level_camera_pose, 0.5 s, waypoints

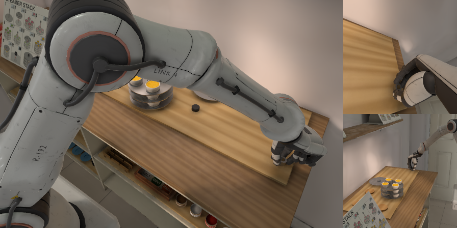R 354 622 433, 1 100 0, 93 0 37, 14, tips 21 49 176, 34 84 178, 8 85 178, -14 57 88, -30 57 79. Base. Camera 1514, 1 70 71, 100 -1 0
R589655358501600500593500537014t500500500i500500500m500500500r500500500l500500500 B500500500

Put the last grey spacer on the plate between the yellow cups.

R573646370501600500590499544001t502515495i498491497m500493497r499502492l500502494
